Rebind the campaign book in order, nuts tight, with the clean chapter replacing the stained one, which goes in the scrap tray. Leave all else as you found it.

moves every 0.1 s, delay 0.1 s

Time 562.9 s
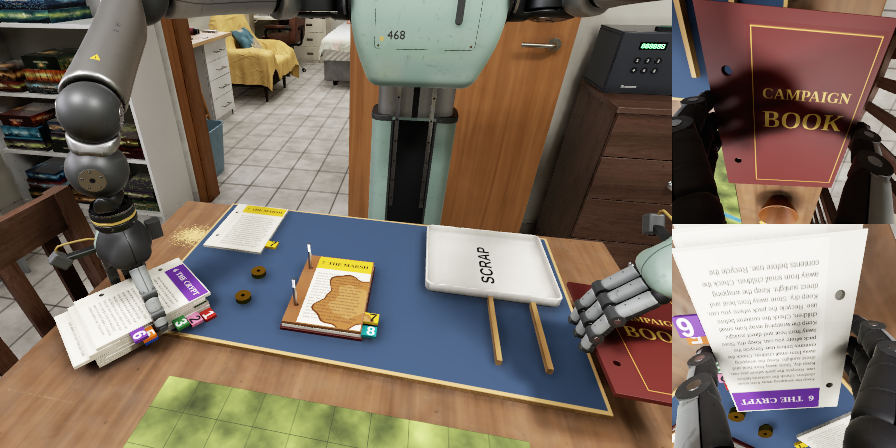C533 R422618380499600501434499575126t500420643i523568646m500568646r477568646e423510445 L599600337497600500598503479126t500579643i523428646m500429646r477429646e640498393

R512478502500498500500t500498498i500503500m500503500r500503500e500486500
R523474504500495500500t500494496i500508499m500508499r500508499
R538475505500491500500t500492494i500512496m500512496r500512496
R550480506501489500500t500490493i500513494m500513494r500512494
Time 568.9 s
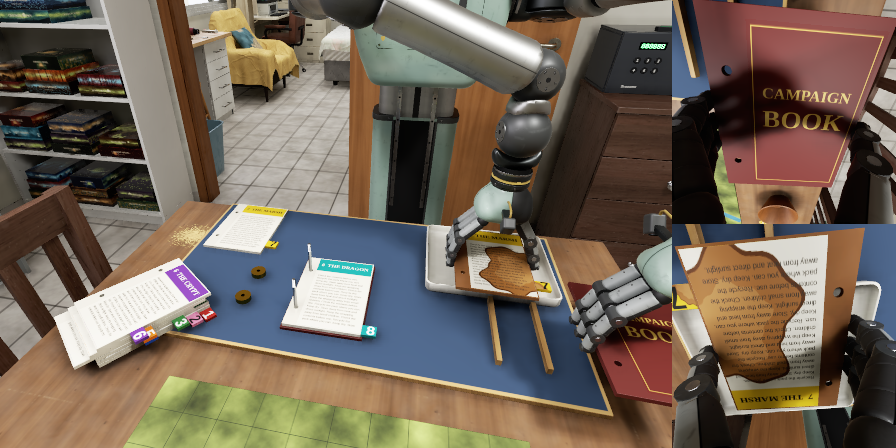C533 R573613398497600499402498522126t500423644i523567646m500567646r477567646e510508410 L600600337497600500598503479126t500579643i523428646m500429646r477429646e640498393

hold
R501500508
R503501515499500499500
R506503524498500499500
R506505529498500499500
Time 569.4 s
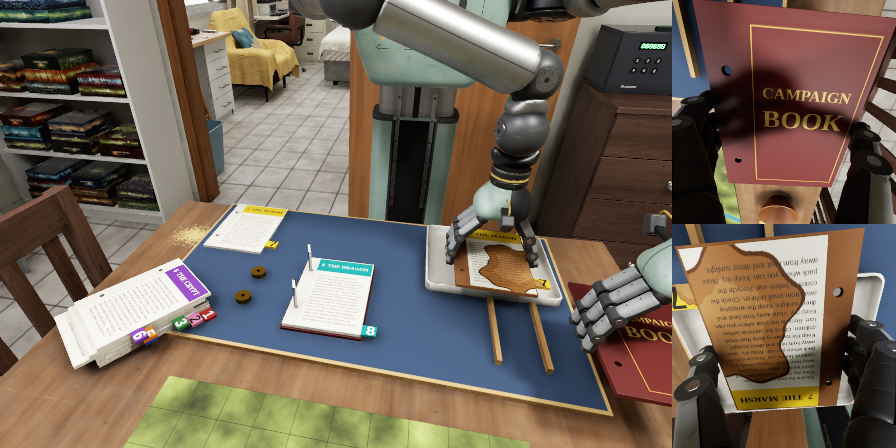C533 R574614401498600499402498522126t500423644i523567646m500567646r477567646e510508410 L600600337497600500598504479126t500579643i523428646m500429646r477429646e640498393

R505511524
R502516514499500500500
R500516506
R500511502
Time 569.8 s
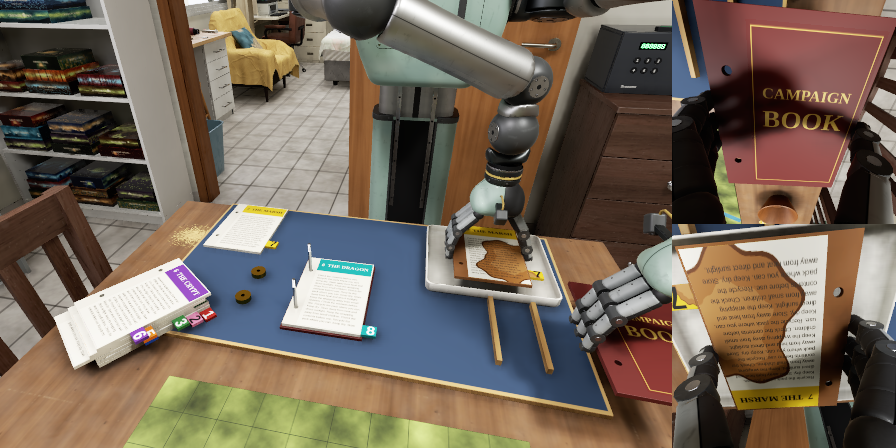C533 R576619410499600496402500522126t500423644i523567646m500567646r477567646e512512410 L600600337496600500598503479126t500579643i523428646m500429646r477429646e640498393

R499505501
hold
R499499501
hold
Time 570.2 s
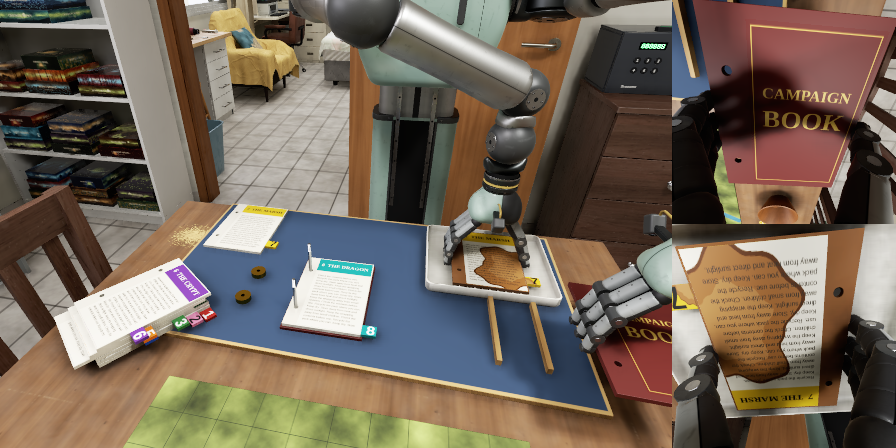C533 R576622411499600496402499522126t500423644i523567646m500567646r477567646e513514410 L600600337497600500598503479126t500579643i523428646m500429646r477429646e640498393

Rt500513505i500495501m500493502r500493502
Rt500504502i500498501m500498501r500498501
Rt500499500i500501500m500501500r500501500
hold
R500497501
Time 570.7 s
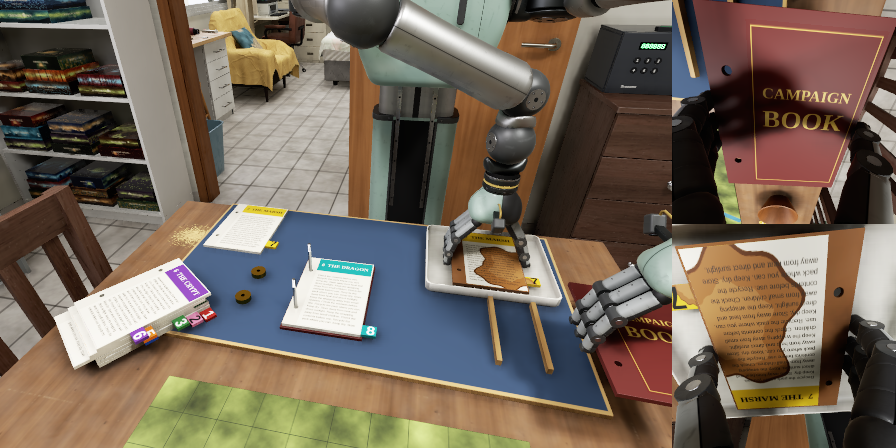C533 R576622410499600496402499522126t500421644i523568646m500568646r477568646e513514411 L600600337496600500598504479126t500579643i523428646m500429646r477429646e640498393

R500491501t500499499i500501500m500501500r500501500
R497484502t500497498i500506500m500506500r500506500
R488478505t500494496i500510498m500510498r500510498
R476477508t500492494i500511496m500512496r500512496
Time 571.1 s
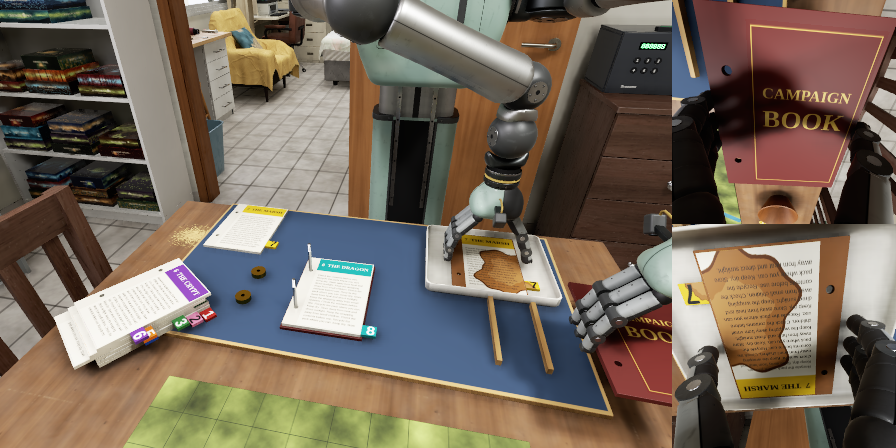C533 R576618411499600496402500522126t500421643i523570646m500570646r477570646e512512410 L600600337496600500598504479126t500579643i523428646m500429646r477429646e640498393

R460486512t500491494i500510495m500510495r500510495
R447496516t500494496i500507496
R441501518501501500500t500497499
R441502518t500501500
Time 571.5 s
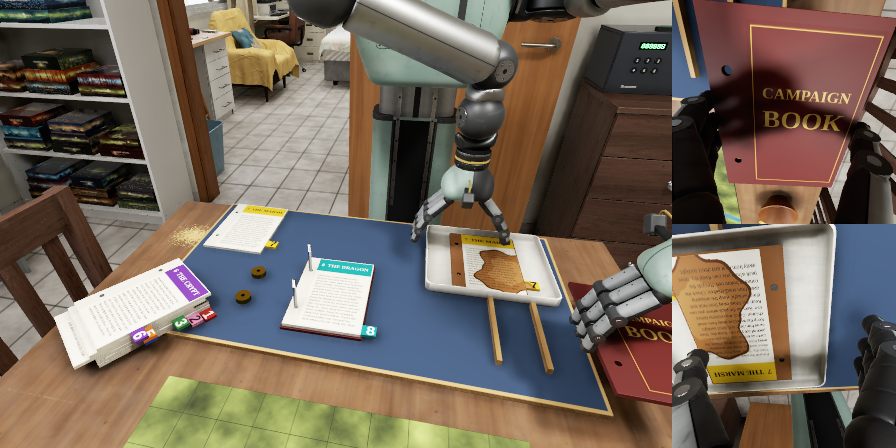C533 R560613415499600496402500522126t500413638i523582642m500583642r477583641e496507408 L600600337496600500598504479126t500579643i523428646m500429646r477429646e640498393

R441502518t500502501
R442502518e448495510
R442502517501500501500t500501501e447495514
R441501518e444496519
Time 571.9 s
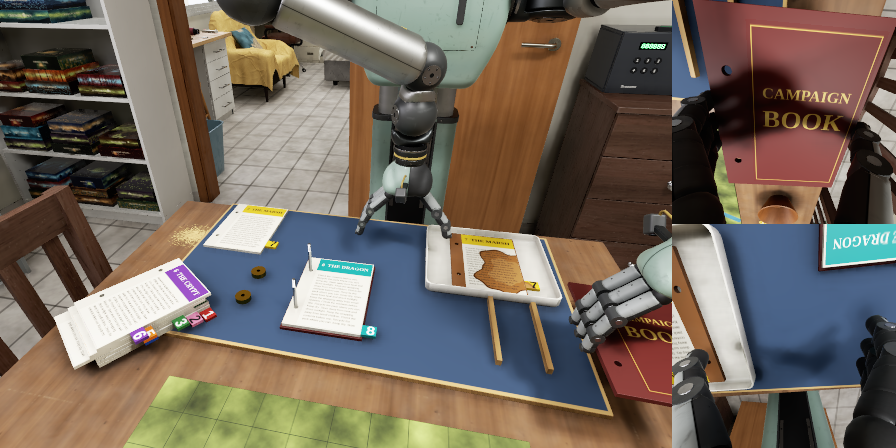C533 R534614423499600497403500523126t500413638i523584641m500584641r477584641e473506411 L600600337497600500598503479126t500579643i523428646m500429646r477429646e640498393

R441501517e443496524
R441502518e442497530
R442502518e441504538
R441502518e435511551
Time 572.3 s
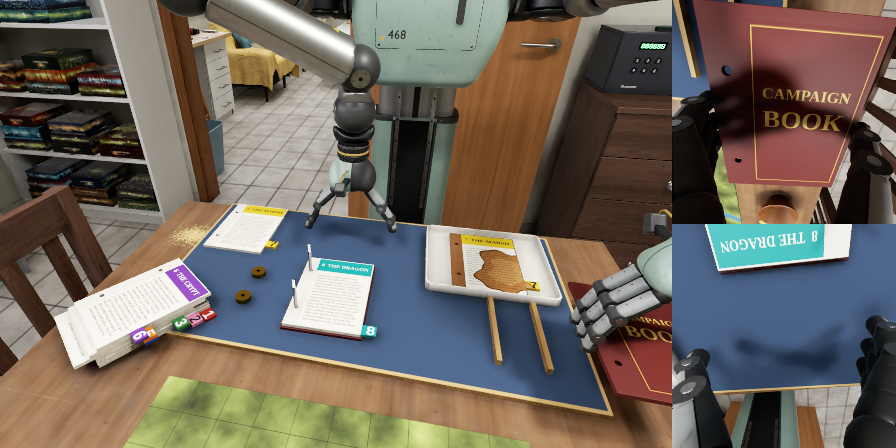C533 R509614430499600497403499523126t500414639i523584641m500584641r477584641e448504422 L599600337496600500598504479126t500579643i523428646m500429646r477429646e640497393

R441502518501501501500e439509559
R442502518 Lt500480507i500508502m500511503
R441502518
R443502518
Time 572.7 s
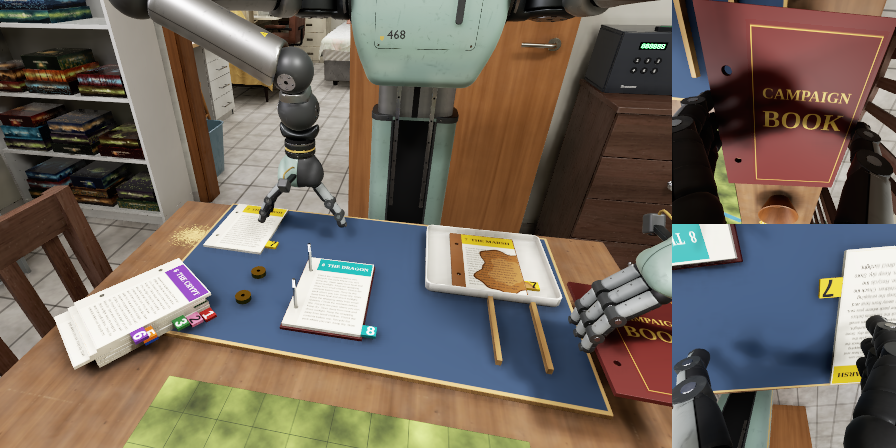C533 R483615437498600498403499523126t500414639i523584641m500584641r477584641e421507448 L599600337497600500598503479126t500579643i523428646m500429646r477429646e640498393

R449501515e471511578
R456501513e483514569
R467501511e493509548
R479500507e497504528
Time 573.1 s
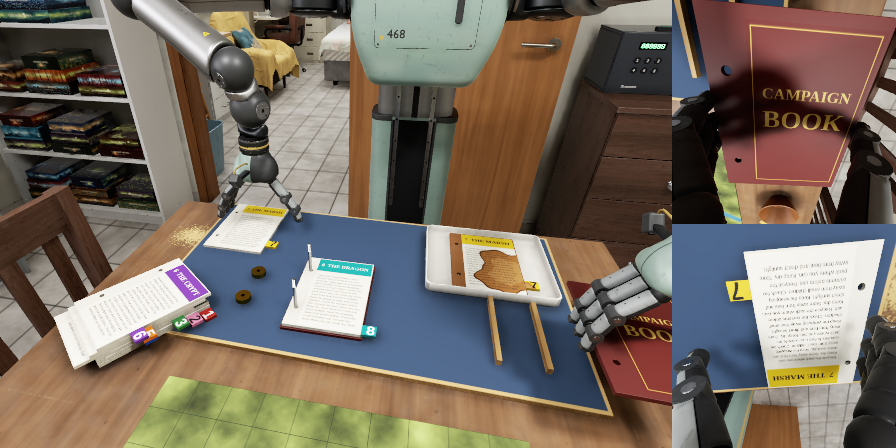C533 R460616444498600498403499523126t500414639i523584641m500584641r477584641e407511483 L599600337497600500598503479126t500579643i523428646m500429646r477429646e640498393

R491499502e499502511
R498499501
hold
hold
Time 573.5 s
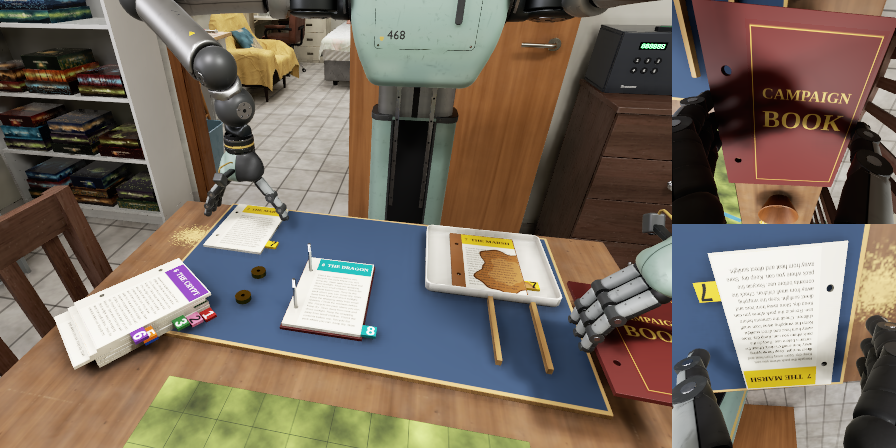C533 R455616446498600498403499523126t500414639i523584641m500584641r477584641e407513491 L599600337497600500598503479126t500579643i523428646m500429646r477429646e640498393

hold
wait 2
R502499500
hold
R501499501
